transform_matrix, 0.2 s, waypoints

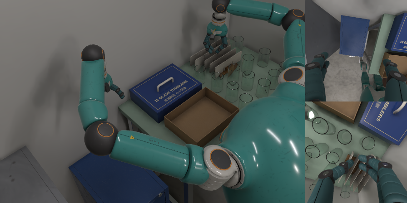R 512 -347 987, 5 3 -100, 91 40 6, 11, tips 0 -15 145, 12 13 147, -12 13 147. L 540 254 1075, 0 0 -100, 0 -100 0, 126, tips 0 75 145, 12 -74 147, -12 -74 147. Base. Camera -235 689 1968, 53 -45 -72, -70 -70 -8
right matrix: -0.405 0.913 0.048 0.512 0.914 0.404 0.033 -0.347 0.011 0.058 -0.998 0.987; gripper: 0.011; thumb: 0.000 -0.015 0.145; index: 0.012 0.013 0.147; middle: -0.012 0.013 0.147
left matrix: 1.000 0.000 -0.001 0.540 0.000 -1.000 -0.001 0.254 -0.001 0.001 -1.000 1.075; gripper: 0.126; thumb: 0.000 0.075 0.145; index: 0.012 -0.074 0.147; middle: -0.012 -0.074 0.147
base: 0.000 0.000 0.000

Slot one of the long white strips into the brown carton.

right matrix: -0.324 0.944 0.057 0.531 0.946 0.323 0.023 -0.366 0.003 0.062 -0.998 0.981; thumb: 0.000 -0.014 0.145; index: 0.012 0.014 0.146; middle: -0.012 0.014 0.146
